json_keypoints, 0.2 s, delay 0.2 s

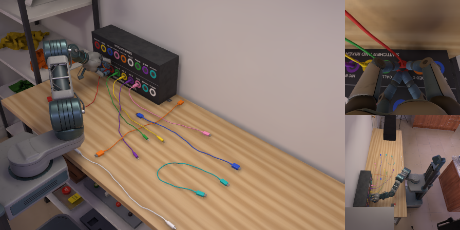R 714 310 79, 78 -6 -62, 48 70 53, 11, tips 0 -22 156, 24 0 157, 0 8 150, -9 0 151. Base. Camera -324 -940 1026, 63 48 -62, 64 -77 5
{"arm": {"points": [620.6, 317.2, 153.9, 706.9, 298.9, 71.1, 721.8, 320.5, 87.6], "thumb": [0.0, -22.0, 156.1], "index": [23.7, 0.0, 156.7], "middle": [0.0, 8.1, 150.3], "ring": [-8.7, 0.0, 150.6]}, "base": [0.0, 0.0, 0.000]}

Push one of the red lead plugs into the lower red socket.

{"arm": {"points": [613.7, 317.1, 152.4, 703.7, 302.1, 73.8, 713.3, 315.7, 84.8], "thumb": [0.0, 8.6, 136.7], "index": [-24.2, 0.0, 116.8], "middle": [0.0, -21.1, 124.2], "ring": [21.4, 0.0, 124.5]}}
